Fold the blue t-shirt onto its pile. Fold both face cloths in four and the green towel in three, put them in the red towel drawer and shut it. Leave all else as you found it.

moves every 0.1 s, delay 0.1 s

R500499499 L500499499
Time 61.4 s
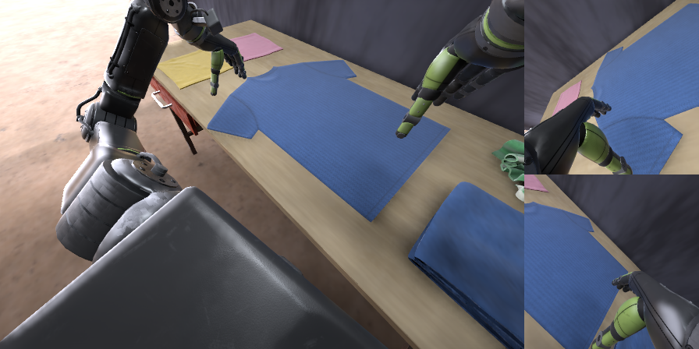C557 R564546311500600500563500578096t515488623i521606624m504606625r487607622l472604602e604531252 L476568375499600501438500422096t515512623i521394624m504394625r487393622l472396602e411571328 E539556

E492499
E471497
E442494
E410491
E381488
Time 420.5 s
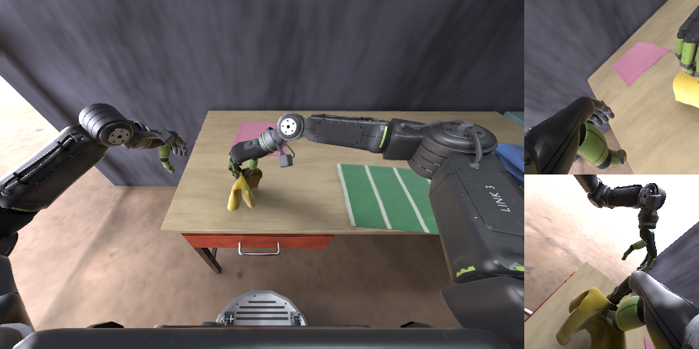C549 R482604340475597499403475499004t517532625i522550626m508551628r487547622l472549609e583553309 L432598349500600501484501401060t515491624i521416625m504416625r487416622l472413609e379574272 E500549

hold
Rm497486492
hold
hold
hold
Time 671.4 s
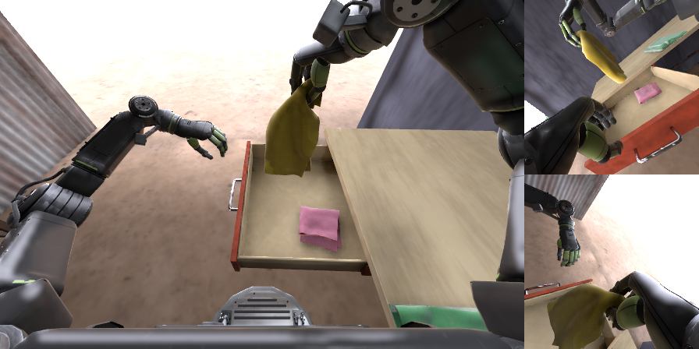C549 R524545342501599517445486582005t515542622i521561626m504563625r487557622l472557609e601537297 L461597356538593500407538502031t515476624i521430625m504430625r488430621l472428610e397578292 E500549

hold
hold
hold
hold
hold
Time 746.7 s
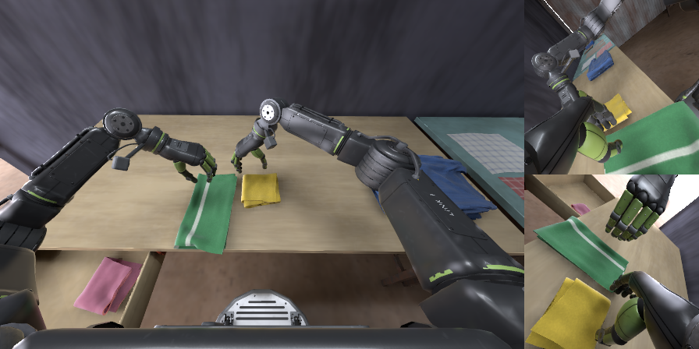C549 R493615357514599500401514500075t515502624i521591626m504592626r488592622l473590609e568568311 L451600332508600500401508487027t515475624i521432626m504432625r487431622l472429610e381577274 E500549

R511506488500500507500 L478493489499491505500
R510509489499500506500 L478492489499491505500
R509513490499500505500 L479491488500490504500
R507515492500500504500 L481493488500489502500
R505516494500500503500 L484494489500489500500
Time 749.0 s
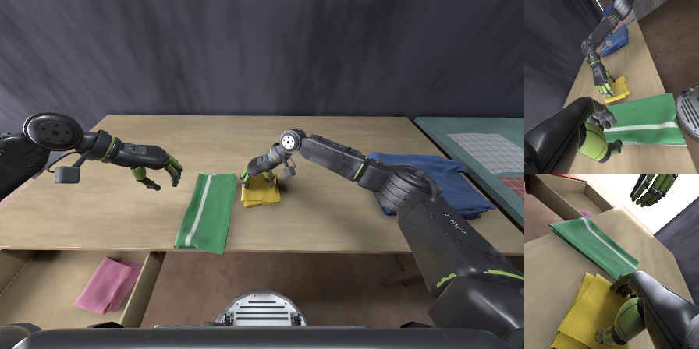C549 R498632350500600500400500500075t515502624i521591626m504592626r488592622l473590609e579581305 L433595323500600500409500458027t515475624i521432626m504432625r487431622l472429610e370566255 E500549

hold
hold
hold
Ri500501499
R501502499m500500499
R501503499
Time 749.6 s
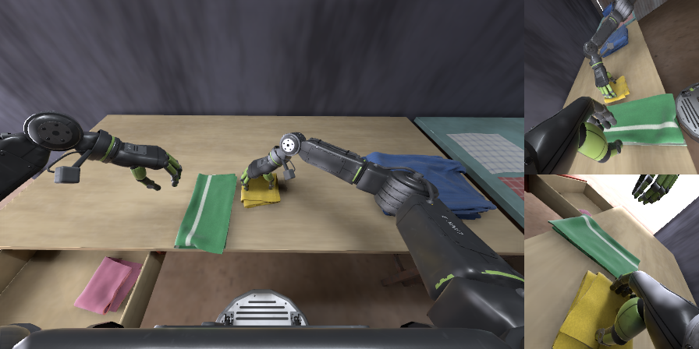C549 R498633350499600500400499500075t515502624i521592625m504592625r488592622l473590609e579581305 L433595323500600500409500458027t515475624i521432626m504432625r487431622l472429610e370566256 E500549

R501503499
R502503499
R502503499
R501504499i500500501m500501501
Rr499501500
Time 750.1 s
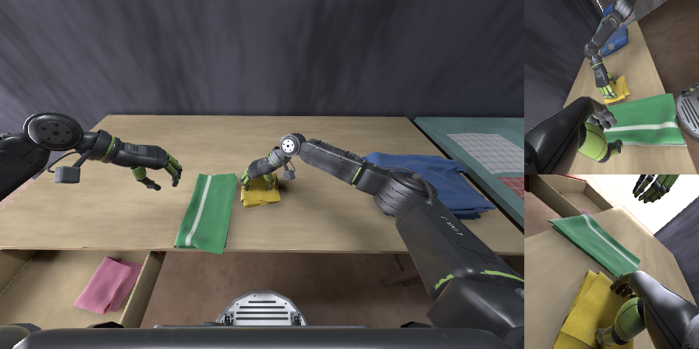C549 R498634350499600500400499500075t515502624i521592625m504591625r488592622l473590609e579582305 L433595323500600500409500458027t515475624i521432626m504432625r487431622l472429610e370566256 E500549

R502504498
R502505498t500499501
Ri501501500
hold
Rr500497500l499501500
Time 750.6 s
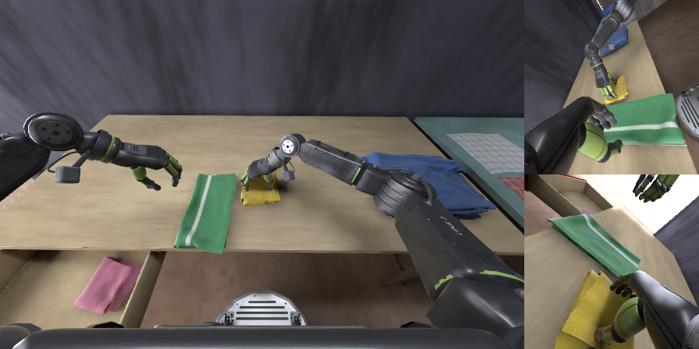C549 R498634350499600500400499500074t515502625i521591626m504592625r487592622l473590609e579582305 L433595323500600500409500458027t515475624i521432626m504432625r487431622l472429610e370566256 E500549

Rt500504500i500499500m500498500r500495500l500499500
Rt500511500i500495500m500497500
Rt500517500i500492501m500495500l500499500
Rt501523498i500488500m500493499r500497500l500499500
R502504498t502531494i500483499m500489499r500496500l500497500
R502505498t502529492i500480497m500487499r500491500l500492500
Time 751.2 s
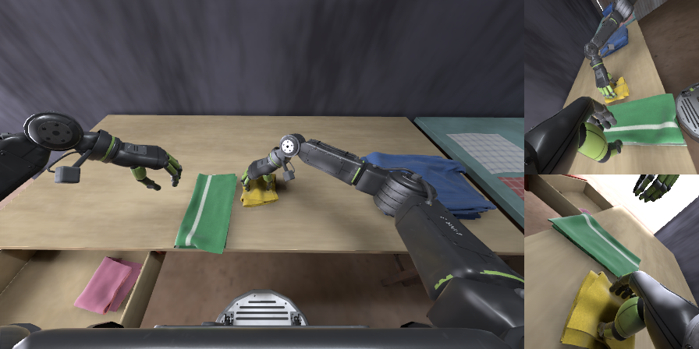C549 R498634350499600500400499500050t516520625i520583626m504585624r487587622l473588609e579582305 L433595323500600500409500458027t515475624i521432626m504432625r487431622l472429610e370566256 E500549

Rt502525492i500479496m500484499r500487500l500487500
R502504499t502517494i500481496m500485499r500486500l500487500
R502504499t502516494i500482496m500487498r500489500l500490500
R503505499500500499500t502517493i500483496m500489498r500491500l500493500
R503505499t502518493i500483496m500489498r500493500l500494500
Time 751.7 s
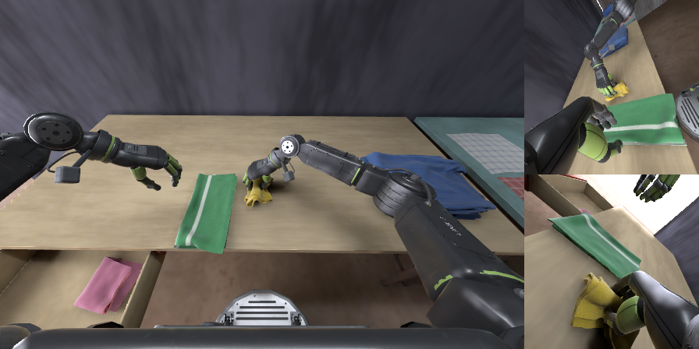C549 R497635350499600500400499500017t516537621i521569624m504569624r487570622l473570609e579582305 L433595323500600500409500458027t515475624i521432626m504432625r487431622l472429610e370566256 E500549

hold
R503506499t502520492i500483496m500490498r500495499l500497500
Rt502521491i500482495m501489497r500495499l500497500
Rr500494499
R504506499t502522491i499482495m500489497l500498500
Rm500489497
Rt502523490i499481494r500495499l500498500
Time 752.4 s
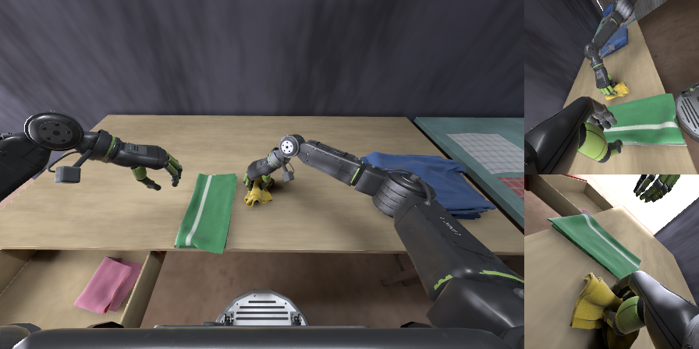C549 R497634350499600501400499500015t517537621i520567625m504566625r487564622l472562609e578582305 L433595323500600500409500458027t515475624i521432626m504432625r487431622l472429610e371566256 E500549

Rm501488496
R504506499
Ri500481494
Rt502524490
hold
hold
Ri499480494r501496499l500499500
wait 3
Rm500488496r500496499
hold
hold
Rt502525489
Rr500496499
hold
hold
R503499499r501493498
R505497499
R505493499i500480493l500499500
